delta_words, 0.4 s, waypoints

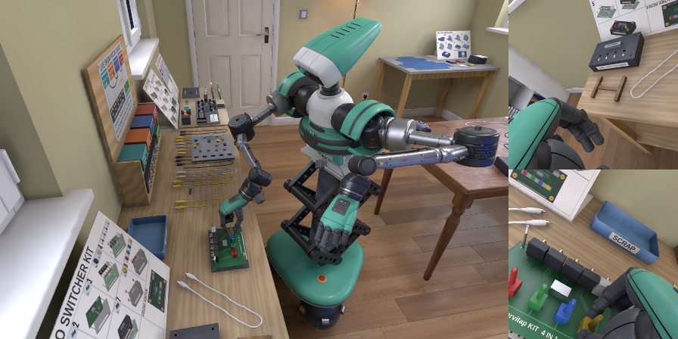R -76 770 803, 0 99 -14, -99 -2 -15, 3, tips 16 35 124, 16 59 125, 7 45 63, -10 43 56, -22 42 51. L 197 603 587, -1 100 0, 61 1 80, 22, tips 15 -28 124, 24 -65 125, 7 -65 125, -10 -40 66, -21 -39 59. Base. Camera 805, 0 54 84, 100 -1 0

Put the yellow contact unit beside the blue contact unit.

R up 3 tipaway 0 close 3t502524490i504475489m500500499r500499501l500500500 L up 1 close 1t500500500i500501500l500500500 B500500500
